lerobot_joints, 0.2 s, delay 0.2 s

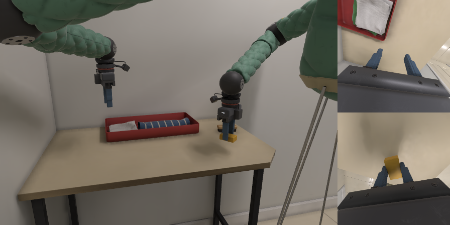R joints 74 33 -118 126 56 -71 93, 459 -47 69, 0 -1 -100, 16 -99 0, 34. L joints 69 48 -82 96 74 -82 -61, 806 285 194, 1 0 -100, -95 31 -1, 61. Torso joints 866. Base. Camera -55 697 417, 73 -62 -28, -65 -76 0
{"right_j1.pos": 73.9, "right_j2.pos": 32.6, "right_j3.pos": -117.7, "right_j4.pos": 125.8, "right_j5.pos": 55.6, "right_j6.pos": -70.9, "right_j7.pos": 93.4, "right_grip.pos": 31, "left_j1.pos": 68.8, "left_j2.pos": 48.4, "left_j3.pos": -82.4, "left_j4.pos": 95.8, "left_j5.pos": 74.4, "left_j6.pos": -82.5, "left_j7.pos": -60.5, "left_grip.pos": 55, "t1.pos": 865.9, "forward.pos": 0.0, "left.pos": 0.0, "turn_left.pos": 0.0}

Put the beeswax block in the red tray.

{"right_j1.pos": 75.1, "right_j2.pos": 31.2, "right_j3.pos": -114.9, "right_j4.pos": 122.0, "right_j5.pos": 59.9, "right_j6.pos": -70.7, "right_j7.pos": 94.5, "right_grip.pos": 28, "left_j1.pos": 68.8, "left_j2.pos": 48.5, "left_j3.pos": -82.4, "left_j4.pos": 95.9, "left_j5.pos": 74.4, "left_j6.pos": -82.5, "left_j7.pos": -60.5, "left_grip.pos": 55, "t1.pos": 865.1, "forward.pos": -0.1, "left.pos": 0.0, "turn_left.pos": 0.0}
